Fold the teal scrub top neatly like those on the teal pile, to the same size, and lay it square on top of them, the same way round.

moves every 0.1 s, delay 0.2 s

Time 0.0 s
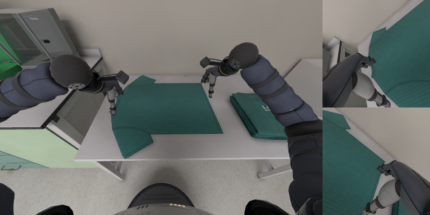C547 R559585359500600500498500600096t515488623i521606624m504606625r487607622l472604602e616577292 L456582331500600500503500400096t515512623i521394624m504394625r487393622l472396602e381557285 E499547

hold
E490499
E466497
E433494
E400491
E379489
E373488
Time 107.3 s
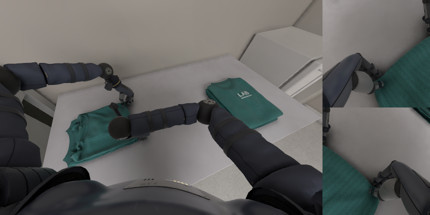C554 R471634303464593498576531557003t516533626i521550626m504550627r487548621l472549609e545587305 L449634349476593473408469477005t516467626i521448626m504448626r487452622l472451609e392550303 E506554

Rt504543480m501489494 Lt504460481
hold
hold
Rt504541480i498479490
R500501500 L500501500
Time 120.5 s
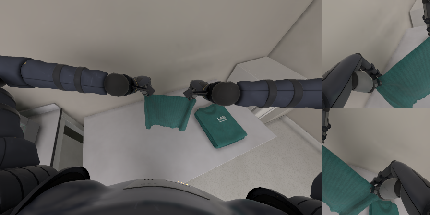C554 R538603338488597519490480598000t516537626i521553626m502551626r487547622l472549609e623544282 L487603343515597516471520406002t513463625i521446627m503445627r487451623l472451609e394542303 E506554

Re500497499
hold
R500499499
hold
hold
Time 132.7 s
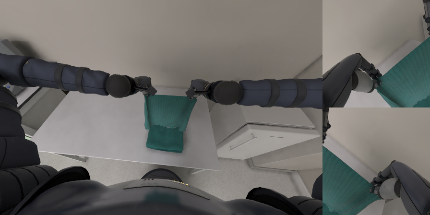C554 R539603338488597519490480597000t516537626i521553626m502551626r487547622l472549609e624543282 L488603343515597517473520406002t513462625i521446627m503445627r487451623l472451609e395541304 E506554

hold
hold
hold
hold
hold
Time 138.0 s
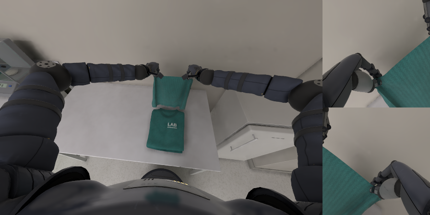C554 R546619393491591540492459591000t516538626i521553626m502551626r487547622l472549609e607560297 L495619400518591537471541414002t513462625i521446627m507444628r487452622l472451609e416560318 E506554

R499514489501500500500 L498514490502500499500
R498514486502500500500 L498514486502500499500e493512495
R498514483502500500500 L497514483502500500500
R498515481502500500500e506511493 L498514480502500500500
R498515479502500500500 L497515479502500500500
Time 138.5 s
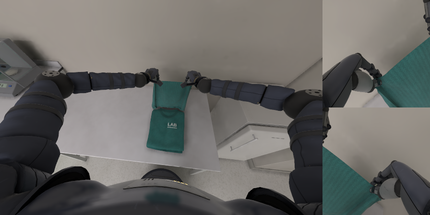C554 R546627388492590543492456590000t516538626i521553626m502551626r487547622l472549609e609568294 L495627395519590540471544415002t513462625i521446627m507444628r487452622l472451609e413567315 E506554

R497515478502500500500 L497515479502500500500
R497516478502500500500 L497516479502500499500
R497516479502500499500 L497516479502500500500
R497516479502500499500 L497516479502500500500e494513492
R498517479502500500500 L497517479503500500500e494512492
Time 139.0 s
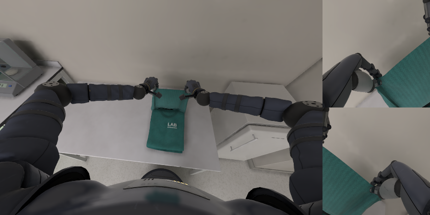C554 R544635377492588546492453588000t516538626i521553626m502551626r487547622l472549609e612575290 L493636384519588543471547417002t513461625i521446627m507443628r487452622l472451609e408576311 E506554

R498519478503500500500 L497518478503500500500
R498519477503500500500e502515491 L497519477502500499500
R497518477503500499500e501513492 L497519476502500499500
R497518476503500499500e500515491 L497519476503500500500
R497520475502500500500e501516489 L496518476503500500500
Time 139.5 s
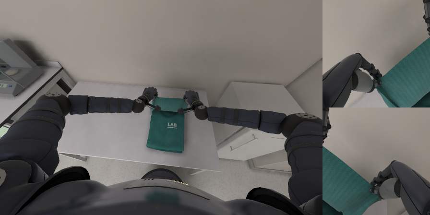C554 R543645366493586551492449585000t516538626i521553626m502551626r487547622l472549609e614583285 L492645372519586547471551419002t513461625i521446627m507443628r487452622l472451609e405584305 E506554

R497520476503500500500e500516489 L497518476503500499500
R497518477503500499500e499515490 L497519476503500499500
R497518477503500499500e499514491 L497519477503500500500
R498518477503500500500 L497518478503500500500
R498518478503500500500 L498518478503501500500
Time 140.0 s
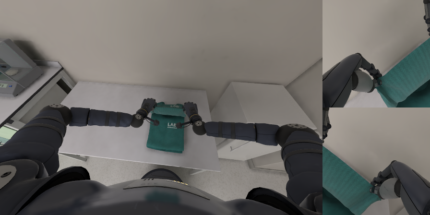C554 R541656353493583555491444583000t516538626i521553626m502551626r487547622l472549609e613592279 L490656359520583552472556422002t513461625i521446627m507443628r487452622l472451609e403593299 E506554

R498518478502500500500 L497518478503501500500
R497518478503500499500 L497518478503500499500
R497518478503500499500e495513493 L497518478503500499500e502512491
R497518479503500500500e495512493 L497517478503500500500
R498517480503500500500e495513492 L497517479503500500500
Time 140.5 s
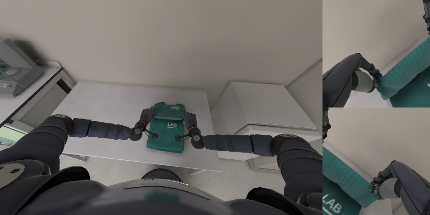C554 R540665341494580560490440579000t516538626i521553626m502551626r487547622l472549609e612600274 L489665347521580556472560425002t513461625i521446627m507443628r487452622l472451609e403600293 E506554

R498517480e495512492 L497517480503500500500
R497516480502500499500 L498515481
R497515481503500499500 L498514481502500500500
R498514482503500500500 L497515481502500499500
R499513483502500500500 L497514482502500499500
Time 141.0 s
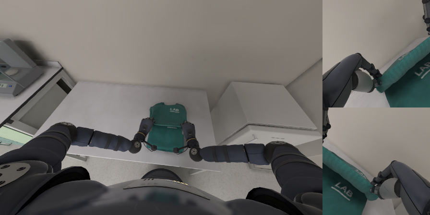C554 R539674330494577563490436576000t516538626i521553626m502551626r487547622l472549609e608607269 L488674336521577560472564428002t513461625i521446627m507443629r487452622l472451609e405607288 E506554

R498513483502500500500 L498513484502500500500
R498513483 L498512484502500500500
R498512484502500500500e493508496 L498512484502500500500
R498511485502500499500 L498511485502500500500
R498511485502500499500 L498511485502500500500e506507495
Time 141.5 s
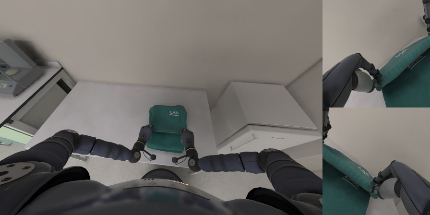C554 R538682321494575566490433574000t516538626i521553626m502551626r487547622l472549609e605613265 L486682327522575563472567431002t513461625i521446627m507443629r487452622l472451609e407612283 E506554

R499511485 L498511486502500500500
R499510487502500500500 L498510486502500500500
R499509488 L498508488
R499505492 L499505492
hold
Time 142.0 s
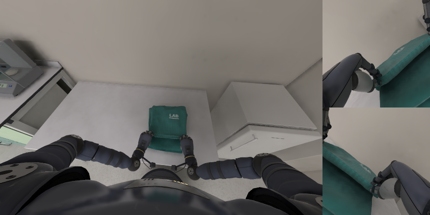C554 R537688313495572569490431571000t516538626i521553626m502551626r487547622l472549609e601617262 L486687319522572566472569433002t514461625i521446627m507443629r487452622l472451609e409616279 E506554

hold
hold
hold
hold
L499500500
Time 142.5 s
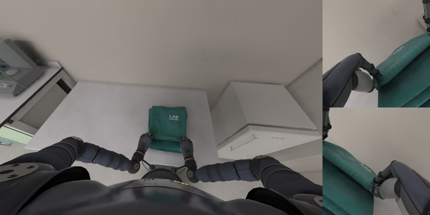C554 R536688312495572569490431571000t516538626i521553626m502551626r487547622l472549609e601617261 L486688318522572566472569433002t513461625i521446627m507443629r487452622l472451609e410616279 E506554

hold
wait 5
R499503495501500500500 L499503495501500500500
R499505491502500500500 L499505490502500499500
R498506489 L499506488502500499500
R498506489502500500500 L498506489502500500500
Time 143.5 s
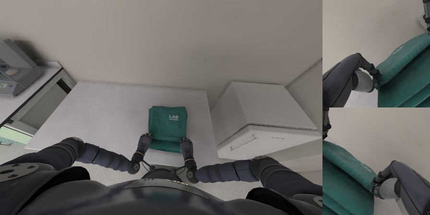C554 R536689310495571570489430570000t516538626i521553626m502551626r487547622l472549609e600618260 L485689316522571567473570434002t514461625i521446627m507443629r487452622l472451609e410618277 E506554

R499506490 L498506490
R499505491501500499500 L498505491501500500500
R499504492501500499500 L498504492
R499504492 L499504492501500500500
R499504492 L499505492
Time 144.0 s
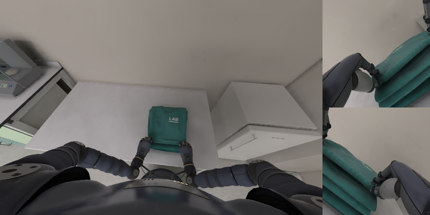C554 R536692305495569572489428569000t516538626i521553626m502551626r487547622l472549609e598621257 L484692311522569568473572436002t514461625i521446627m507443629r487452622l472451609e412620274 E506554

R499504492501500500500 L499504493501500500500
R499504493 L499504493
R499504493 L498505493
R499505494 L498505493
R500505494e497502501 L499504494
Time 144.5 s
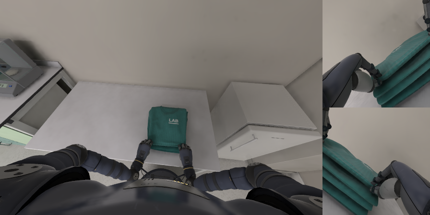C554 R535694302495568573489427567000t516538626i521553626m502551626r487547622l472549609e596623255 L484694308522568570473573437002t514461625i521446627m507443629r487451623l472451609e413622272 E506554

L499503496
hold
hold
hold
hold
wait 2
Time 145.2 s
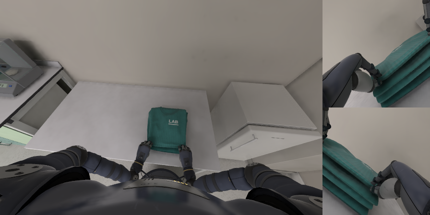C554 R535694301495568573489427567000t516538626i521554627m502551626r487547622l472549609e596623256 L484694307522568570473573437002t514461625i521446627m507443629r487451623l472451609e413622272 E506554

hold
R500498498t503536483i498479491m503490495r500501500l500501500 L499498499t505466484i498522491m498515492r501501499l500499500e500498504
R500495497t501521491i499490495m502497497r500507500l499506500 L499495498t503481492i499510496m497507495r500495499l499493500
R500496496500500500500t500501497i500504498m501508499r499516502l499512501 L499496497t502500498i500496499m498496498r500491500l499487501
R500498495t499492499i499506499m501511500r500511500l500514501 L499498495t501508500i500490500m498492499r500487500l500488500
R500499493t499490499i500510499m502511499r501507499l501509500 L499499493t502509500i500490498m499494498r501488499
R499499493r501504499l501506499 L499499493t501509500i500492497m499496498r501492499l501494499
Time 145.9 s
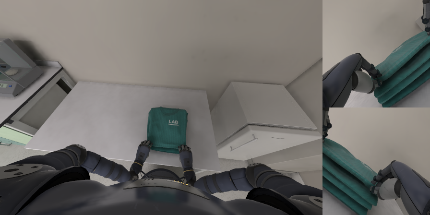C554 R535693299495568573489427568005t516538624i521557625m503558626r487560623l471560610e597623255 L484693305522569569473573437008t515463624i521442627m505439627r487443622l472440610e412621272 E506554

R499499493t499497500i500504500m500502499l501503499 L499499493t500504500i500497499m499500499r500497500
R499500493t500498500r500503500 L500500493i500500501
R499500493499500500500t500500501 L500499493t500499500i500502501m500501500r500501500
R499499492 L500499492499500500500t500499500
R499499492499500500500t500501500 L499499491
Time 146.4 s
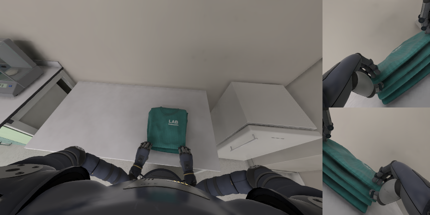C554 R534693295495569573489427568020t515530624i521564625m504564625r488564622l473566609e597623253 L483693301522569569473573437020t515471624i521436626m504436626r487436622l473435609e412622270 E506554

R499499491499500500500 L499499491499500500500
R499498491498500500500 L499499491498500500500
R501497492498500501500 L498497492498500499500
R507490496497501506500 L493490497496499496500
R514482499496502510500 L488482502493497492500
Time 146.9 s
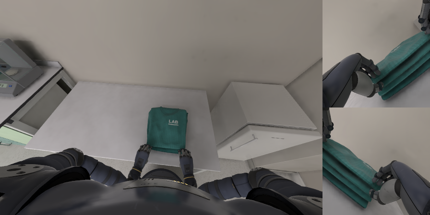C554 R534692290495571571489429570018t515531624i521564625m504564625r488564622l473566609e598623251 L483692296522571567473571435019t515470624i521437625m504437625r488436621l473434609e410622269 E506554

R516479503495503511500e525483503 L486478505492496490500e478483507
R516479504495503512500e524482504 L486479506493497489500
R516481506495503512500 L487482506493497489500
R515484506495503512500 L488484506492497490500
R512487507495503512500 L490487507492497490500
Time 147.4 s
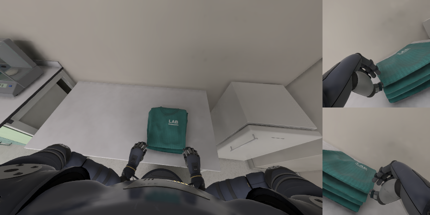C554 R542681291483575564507436576018t515531624i521564625m504564625r488564622l473566609e611614252 L476681298532574559490564424019t515470624i521437625m504437625r488436621l473434609e398613271 E506554

R510490508495503512500 L492490508493496489500
R508493510494504513500 L494493510492496488500
R507495512494504514500 L495495512491496487500
R507496516494504515500 L496496516490496487500
R507497520493504515500e508487507 L497497519490496487500
